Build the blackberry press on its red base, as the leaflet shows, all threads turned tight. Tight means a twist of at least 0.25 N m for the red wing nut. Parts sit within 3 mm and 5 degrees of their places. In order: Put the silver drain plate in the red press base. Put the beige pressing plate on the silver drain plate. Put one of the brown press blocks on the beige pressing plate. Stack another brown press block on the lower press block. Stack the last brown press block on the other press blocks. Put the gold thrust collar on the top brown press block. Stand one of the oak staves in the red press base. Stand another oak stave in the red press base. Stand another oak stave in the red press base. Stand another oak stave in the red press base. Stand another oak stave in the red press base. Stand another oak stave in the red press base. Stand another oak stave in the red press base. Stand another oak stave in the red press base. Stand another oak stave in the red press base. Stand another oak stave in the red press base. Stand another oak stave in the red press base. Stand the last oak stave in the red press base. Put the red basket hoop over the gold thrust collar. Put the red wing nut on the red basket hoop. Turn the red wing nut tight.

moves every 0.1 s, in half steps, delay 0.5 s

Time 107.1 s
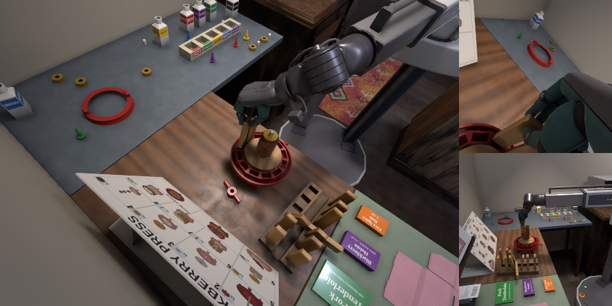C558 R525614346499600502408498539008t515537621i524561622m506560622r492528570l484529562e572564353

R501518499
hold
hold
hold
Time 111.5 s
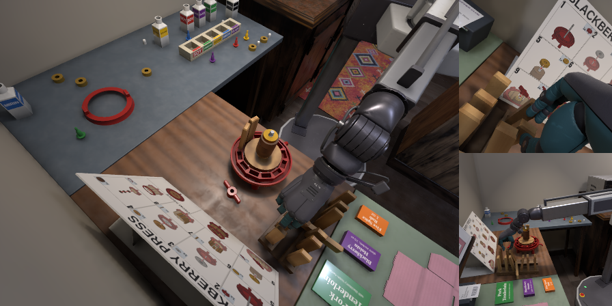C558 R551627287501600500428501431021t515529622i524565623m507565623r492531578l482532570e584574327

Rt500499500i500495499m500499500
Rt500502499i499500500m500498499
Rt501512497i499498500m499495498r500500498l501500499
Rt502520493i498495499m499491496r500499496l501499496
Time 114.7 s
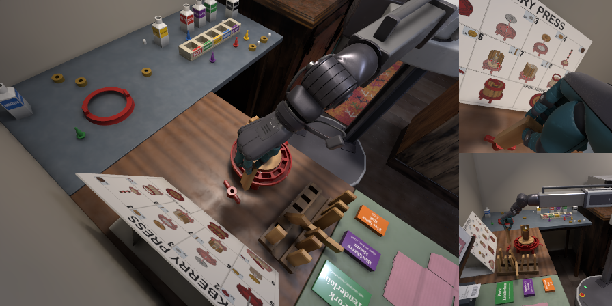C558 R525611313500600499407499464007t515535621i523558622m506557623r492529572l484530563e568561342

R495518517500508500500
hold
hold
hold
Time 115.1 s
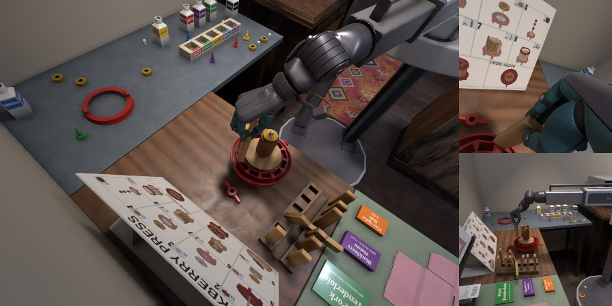C558 R523610334498600499401498483007t515535621i523558622m506557623r492529572l484530563e570560356

hold
R504502496503498500500
R507504495
R508504497
R505504497
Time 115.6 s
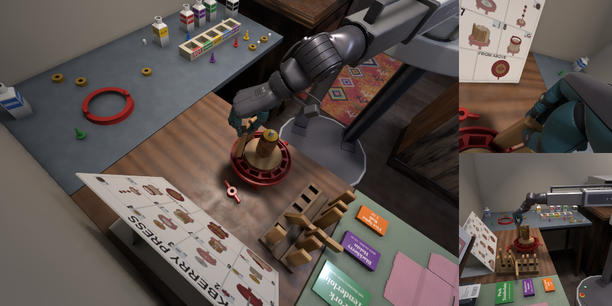C558 R522613338498600499401498488007t515535621i523558622m506557623r492529572l484530563e570563359

R503506497
R501510499
R501518499
R499522499
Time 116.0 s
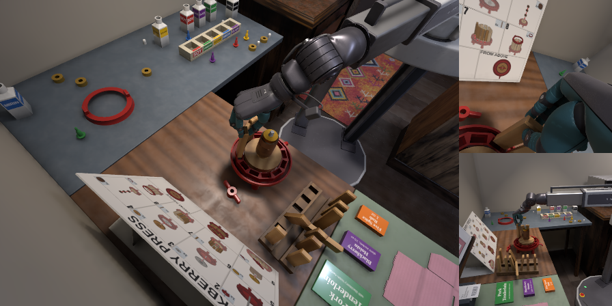C558 R523614337498600500401498487007t515535621i523558622m506557623r492529572l484530563e570563359

R499522499
R500518500
R501508499
hold
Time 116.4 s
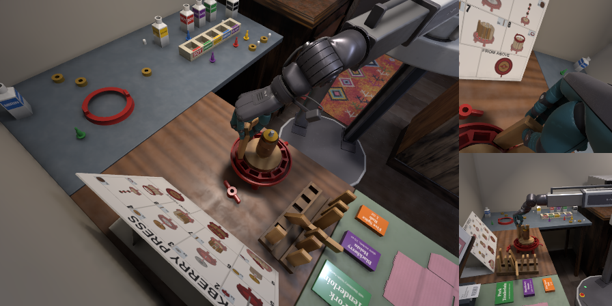C558 R523615337498600500401498487007t515535621i523558622m506557623r492529572l484530563e571565359

hold
hold
R499502499t501511496i499494498m500494497r500500499l500500501
Rt499500500i500501500m500499500r500500499l500500499
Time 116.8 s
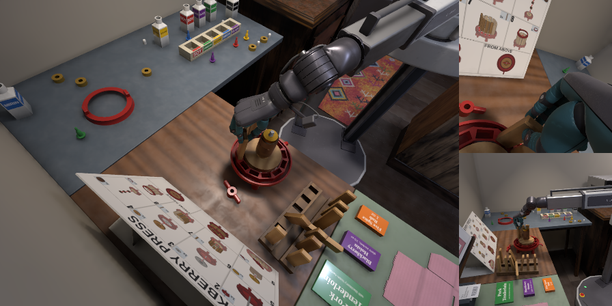C558 R523620337498600500401498487007t515535621i523558622m506557623r492529572l484530563e571569359

Rt500499500m500501500r499500500l501500500
R501500499i500501500r500500501l501500500
Rt500500499i500501500m500501500r500500501
R501496499t500499500i500501500m500501500r501500500
R499478499t500495499i500505500m500505499l500500501
R501462496501498499500t500493500i500510501m500510499r499501502l499501504
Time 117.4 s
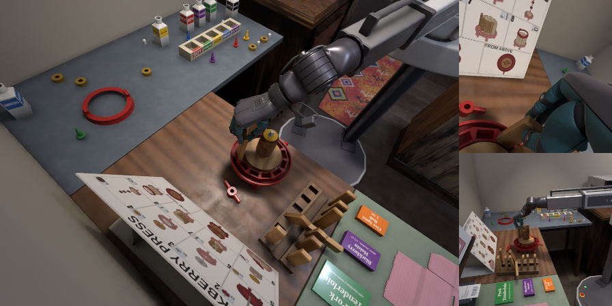C558 R523620337498600500401498487008t515534622i523558622m506557623r492529572l483529563e571569359

R516462477504492496500i501509501m500509500r499501503
R531474453507484495500t500497501
R542492433510480495500r500501502l500501502
R551508419511476494500i500499500r500501502l500501502
R555514415512474492500i500499500l500501502
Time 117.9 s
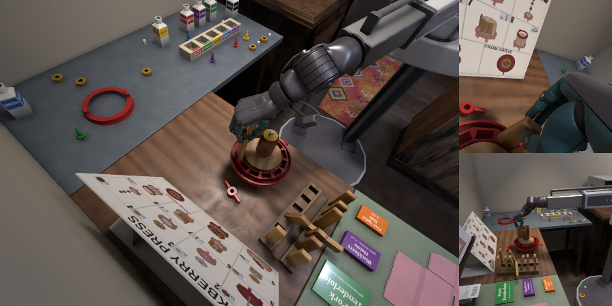C558 R523618337498600500401498487014t515531621i523561622m506560623r493529573l484529563e571567359

R554516416514474494500l500501502
R555518415512474495500l500502503
R555518418512474495500l500501502
R554518416512474495500
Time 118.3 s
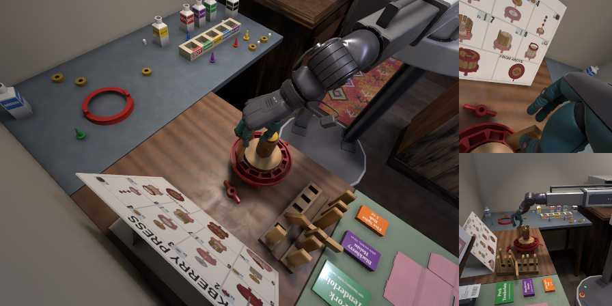C558 R529612328501600505403502477029t515526622i524570623m506569623r492530576l483530567e574561351

R555518415514474496500
R554520419513474498500
R548520425510476498500
R538522443510482498500
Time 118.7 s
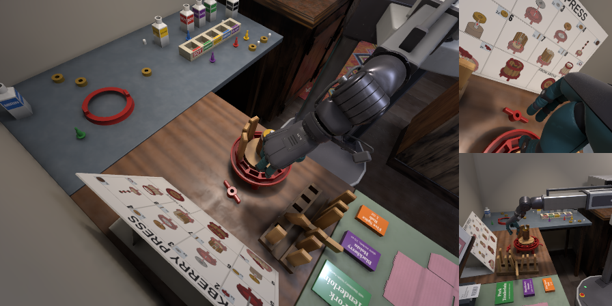C558 R542616310503599516409510459028t515526622i524569623m506569623r492531578l482532569e581563335

R525522463507486498500
R512514481
hold
R500500500500500500500
